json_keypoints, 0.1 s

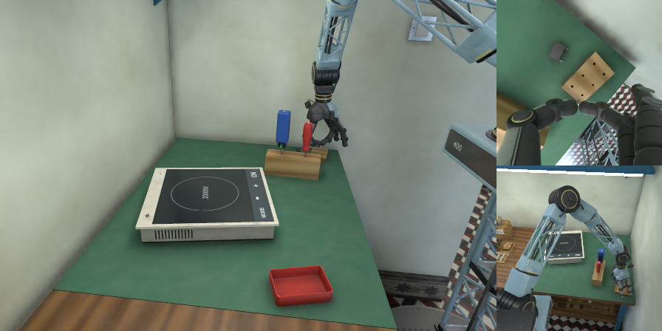R 412 -510 66, -8 -4 -100, -90 -43 9, 1, tips 0 -15 158, 30 100 175, 0 10 160, -30 94 176. Base. Camera 685 741 557, 0 -90 -43, -100 -2 4
{"arm": {"points": [422.3, -505.5, 185.0, 421.8, -505.2, 64.6, 402.9, -514.4, 66.5], "thumb": [0.0, -14.6, 158.3], "index": [30.3, 99.5, 174.8], "middle": [0.0, 9.8, 160.1], "ring": [-30.3, 94.0, 175.9]}, "base": [0.0, 0.0, 0.000]}

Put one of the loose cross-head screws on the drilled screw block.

{"arm": {"points": [408.6, -506.1, 171.4, 407.0, -506.1, 51.0, 389.1, -514.8, 52.9], "thumb": [0.0, -8.6, 154.8], "index": [30.3, 99.9, 174.6], "middle": [0.0, 0.1, 154.3], "ring": [-30.3, 94.1, 175.8]}, "base": [-0.1, 0.0, 0.000]}
